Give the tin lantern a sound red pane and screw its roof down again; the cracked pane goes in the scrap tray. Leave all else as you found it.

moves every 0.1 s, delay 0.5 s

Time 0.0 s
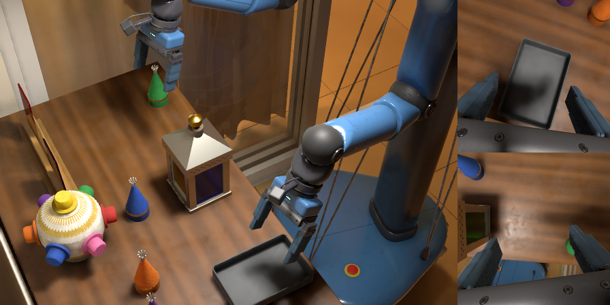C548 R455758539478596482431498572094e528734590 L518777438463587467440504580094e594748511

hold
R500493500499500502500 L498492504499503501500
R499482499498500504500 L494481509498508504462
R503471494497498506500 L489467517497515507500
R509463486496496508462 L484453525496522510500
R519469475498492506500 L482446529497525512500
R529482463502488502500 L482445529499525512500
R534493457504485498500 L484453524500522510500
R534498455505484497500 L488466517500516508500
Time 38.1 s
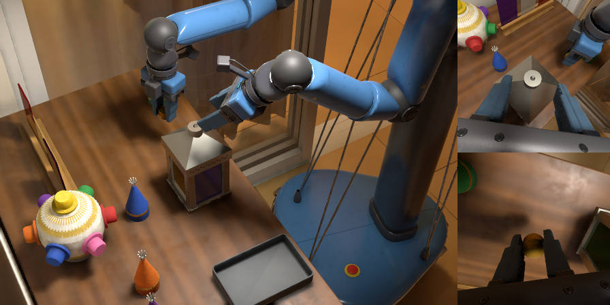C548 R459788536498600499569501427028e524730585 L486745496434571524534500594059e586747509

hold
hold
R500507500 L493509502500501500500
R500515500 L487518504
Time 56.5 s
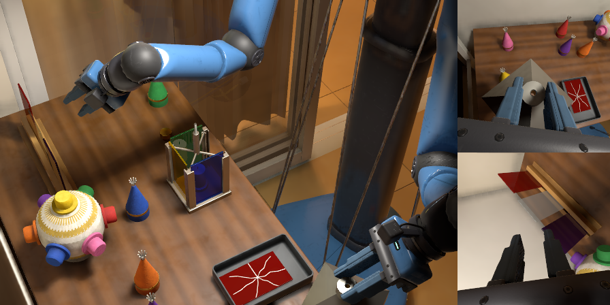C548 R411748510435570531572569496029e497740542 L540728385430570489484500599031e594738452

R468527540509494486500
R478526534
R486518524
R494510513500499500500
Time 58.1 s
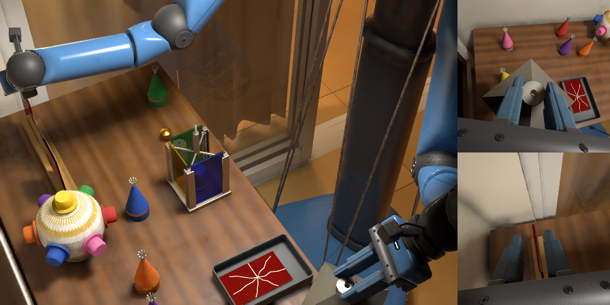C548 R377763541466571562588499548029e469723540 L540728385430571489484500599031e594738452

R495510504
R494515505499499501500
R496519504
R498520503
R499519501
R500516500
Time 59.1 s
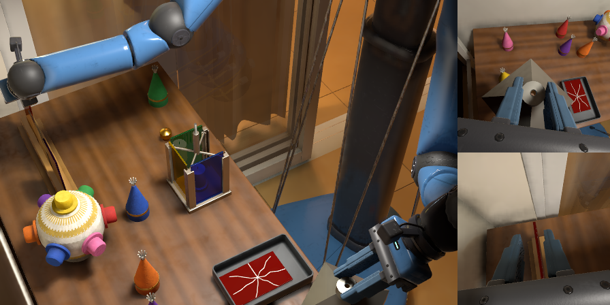C548 R375774543465571562587500549029e467722540 L540728385430571489484500599031e594738452

R501500500500500500470
hold
hold
hold
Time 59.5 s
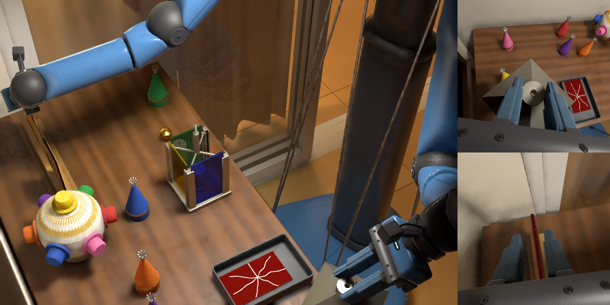C548 R375778542465571561587500549029e466721540 L540728385430571489484500599031e594738452

hold
hold
hold
hold
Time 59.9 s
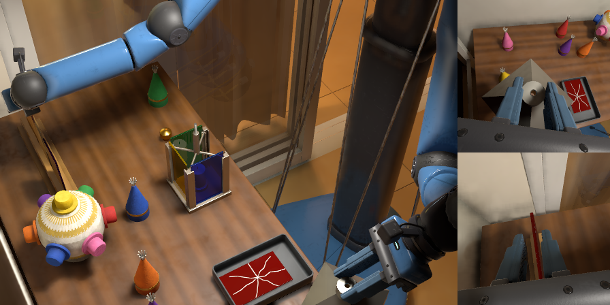C548 R375778542465571561587500549009e466721540 L540728385430571489484500599031e594738452

R500488501
R500476501
R500470500
R500467500
R500461500
R500455501
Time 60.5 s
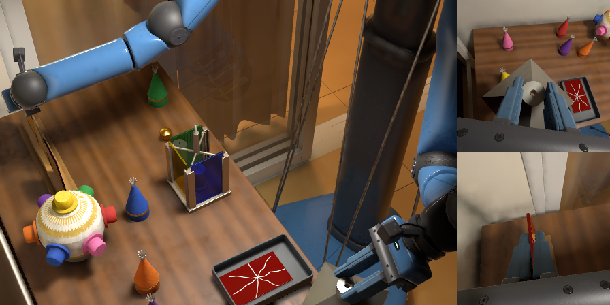C548 R375776542465571561587500549007e467722540 L540728385430571489484500599031e594738452

R501452501
R502451500
R510453498
R523458496
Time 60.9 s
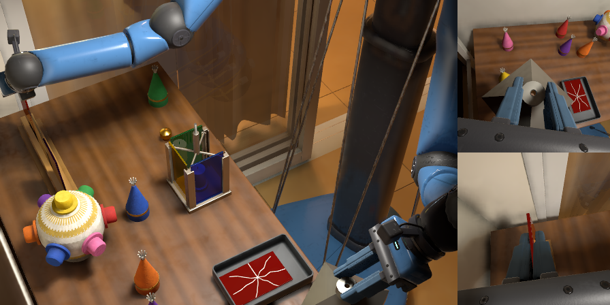C548 R375761542465571561587501549007e468722541 L540728385430571489484500599031e594738452

R539472491499501502500
R552486486496501506500
R555494479490504514500
R551497471481507522500
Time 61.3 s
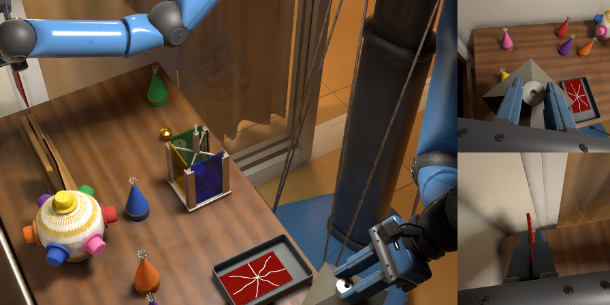C548 R377740542465571561587501549007e466721540 L540728385430571489484500599031e594738452

R545500466472508526500
R541503463466509527500
R539503462461510523500
R538503461456510517500
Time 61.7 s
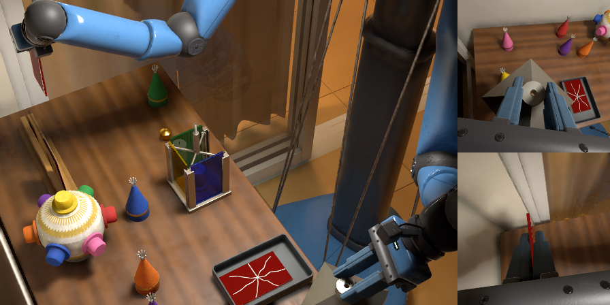C548 R399731534456572554587520545007e479731539 L540728385430571489484500599031e594738452

R539503460454510510500
R541503460453510503500
R542503459453510495500
R543503459454510489500
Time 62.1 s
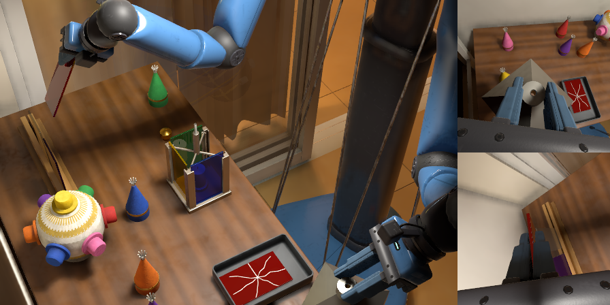C548 R415732520436572527576563515007e499741545 L540728385430571489484500599031e594738452

R545502459456510482500
R546502460459510475500
R547503461463510469500
R548503461468511465500
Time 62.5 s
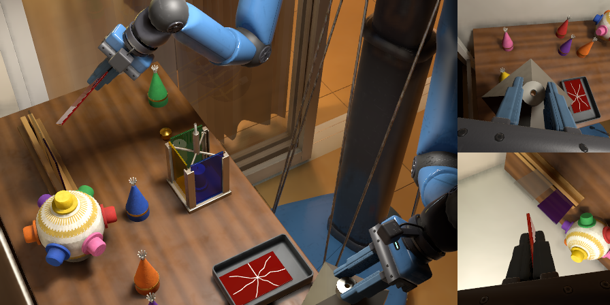C548 R435733500434572481571553453007e512746553 L540728385430571489484500599031e594738452

R548502462474511460500
R549502463480510457500
R549502464487511454500
R550502465494511453500
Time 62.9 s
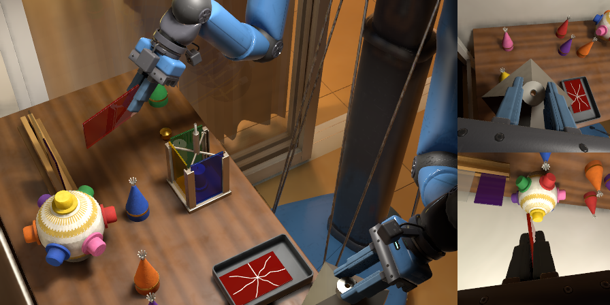C548 R456734483457573448568488427007e517747558 L540728385430571489484500599031e594738452

R550502466502511453500
R550502467508511453500
R550502469515511456500
R549502470522511459500
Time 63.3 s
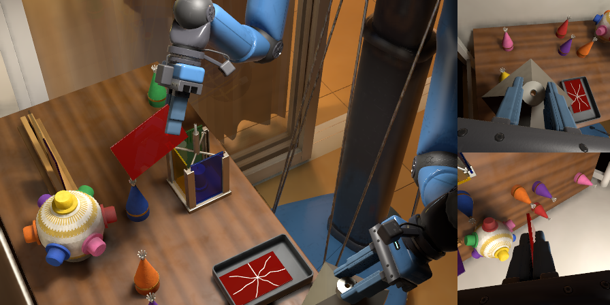C548 R474735469490574434535440428007e515746555 L540728385430571489484500599031e594738452

R545501472526511465500
R539501476527510471500
R530501483522508480500
R520500489516505488500
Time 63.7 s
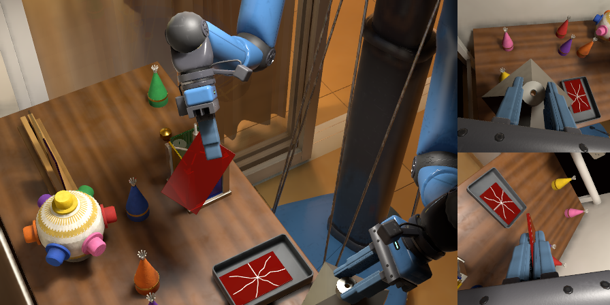C548 R499736454535575443474450418007e510743543 L540728385430571489484500599031e594738452

R510499495508502494500
R503499499502501498500
hold
hold
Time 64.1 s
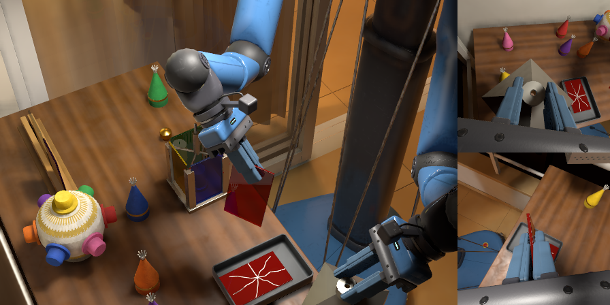C548 R513737445556574463453491412007e507737528 L540728385430571489484500599031e594738452

hold
B497499492
B490497479
B483496465
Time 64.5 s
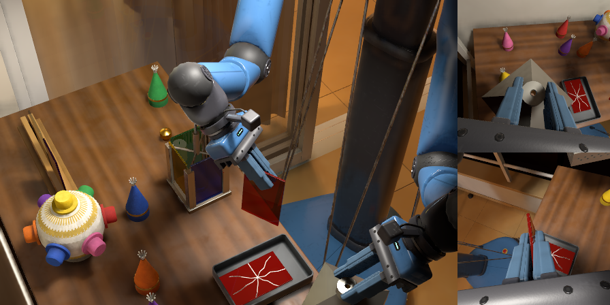C548 R515737444559574467451500413007e507735526 L540728385430571489484500599031e594738452

B478494453
B473493442
B469492434
B466493429
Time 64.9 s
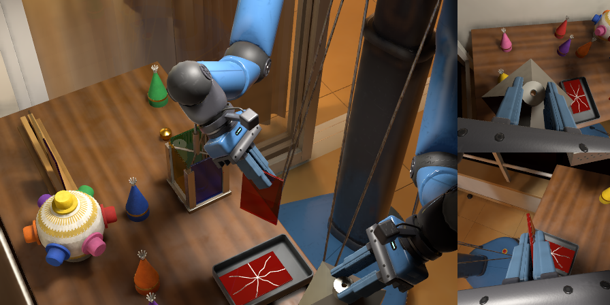C548 R513737446558574466448501414007e507735529 L536729387430571491487499599031e592738453

B466493429
B468493431
B470493435
B474494443
